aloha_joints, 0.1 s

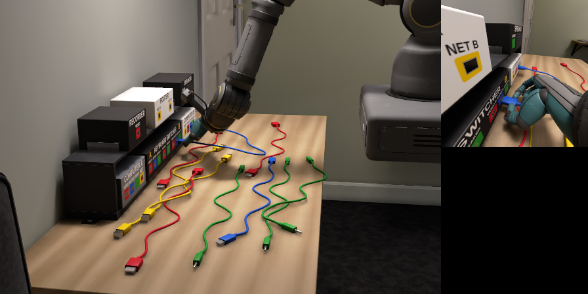R joints 18 62 16 101 56 -54 29, 559 -140 789, 68 -7 -73, -9 -100 1, 5, tips 14 27 90, 15 51 92, 5 38 53. Torso joints 580. Base. Camera 239 1168 1165, 17 -95 -28, -98 -18 -1
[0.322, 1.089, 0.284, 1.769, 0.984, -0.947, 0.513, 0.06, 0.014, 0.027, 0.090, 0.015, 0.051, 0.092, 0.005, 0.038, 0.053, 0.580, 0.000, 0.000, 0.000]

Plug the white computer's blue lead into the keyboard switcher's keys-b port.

[0.319, 1.096, 0.286, 1.751, 0.989, -0.943, 0.502, 0.00, 0.018, 0.046, 0.079, 0.019, 0.033, 0.080, 0.005, 0.037, 0.053, 0.580, 0.000, 0.000, 0.000]
